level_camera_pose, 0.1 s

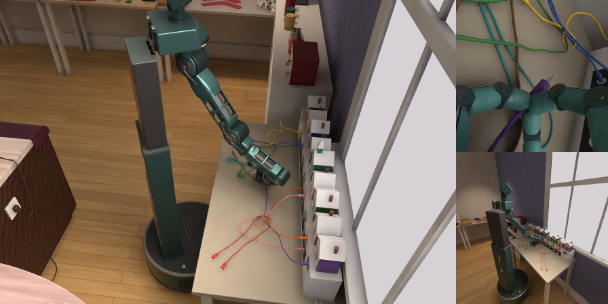R 210 1266 1266, 13 51 85, 90 -42 11, 1, tips 0 -10 137, 5 3 134, -10 6 137. Base. Camera 1309, 1 67 74, 100 -2 0
R553817566513551585590458511001t500500500i500500500m500500500 B500500500

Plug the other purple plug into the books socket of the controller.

R554815567536539585590462480000t500508495i494497496m510494493
